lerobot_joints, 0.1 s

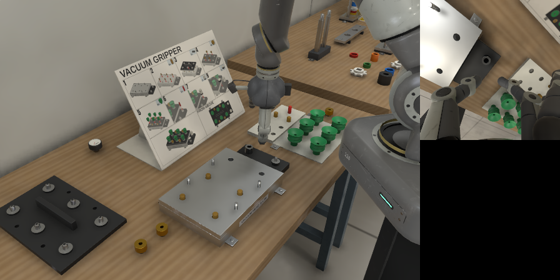R joints 44 35 -30 127 31 30 -4, 193 -400 890, -1 -2 -100, -32 -95 3, 34, tips 0 -30 175, 30 124 157, 0 27 178, -30 125 157. Torso joints 818. Base. Camera 562 501 1510, -19 -80 -56, -97 23 0
{"j1.pos": 43.6, "j2.pos": 34.9, "j3.pos": -30.4, "j4.pos": 127.1, "j5.pos": 30.8, "j6.pos": 30.0, "j7.pos": -3.7, "grip.pos": 22, "thumb_x.pos": 0.0, "thumb_y.pos": -30.3, "thumb_z.pos": 175.5, "index_x.pos": 30.3, "index_y.pos": 124.5, "index_z.pos": 157.1, "middle_x.pos": 0.0, "middle_y.pos": 27.2, "middle_z.pos": 177.6, "ring_x.pos": -30.3, "ring_y.pos": 124.5, "ring_z.pos": 157.0, "t1.pos": 818.4, "forward.pos": 0.0, "left.pos": 0.0, "turn_left.pos": 0.0}

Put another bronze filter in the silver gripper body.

{"j1.pos": 49.6, "j2.pos": 38.2, "j3.pos": -31.1, "j4.pos": 120.4, "j5.pos": 28.6, "j6.pos": 34.6, "j7.pos": -6.8, "grip.pos": 23, "thumb_x.pos": 0.0, "thumb_y.pos": -31.0, "thumb_z.pos": 175.4, "index_x.pos": 30.3, "index_y.pos": 124.6, "index_z.pos": 156.9, "middle_x.pos": 0.0, "middle_y.pos": 27.6, "middle_z.pos": 177.4, "ring_x.pos": -30.3, "ring_y.pos": 124.7, "ring_z.pos": 156.9, "t1.pos": 818.4, "forward.pos": 0.2, "left.pos": 0.0, "turn_left.pos": 0.0}
